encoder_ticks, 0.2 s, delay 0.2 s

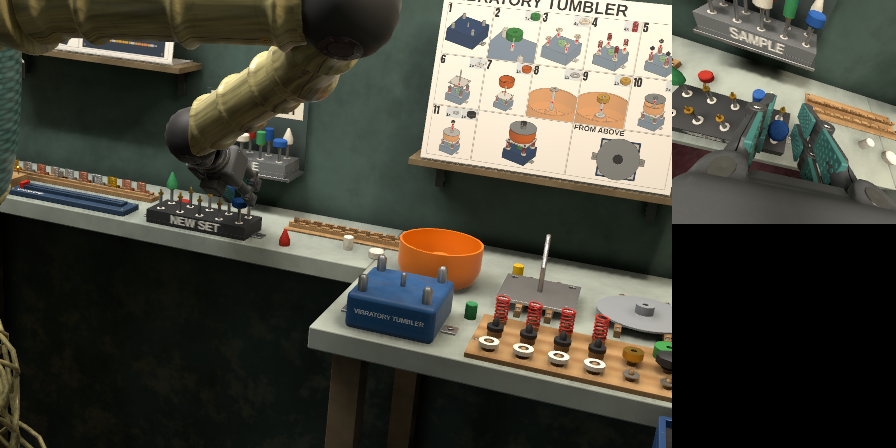R joints 100 46 47 140 -2 46 -82, 568 -26 91, 60 57 -56, 68 -73 -1, 32. Torso joints 716. Camera -31 -1448 520, 47 83 -30, 88 -47 8
3190,2569,2584,3641,2025,2577,1114,32,716

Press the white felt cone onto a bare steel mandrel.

3257,2549,2578,3653,2106,2566,1111,32,716
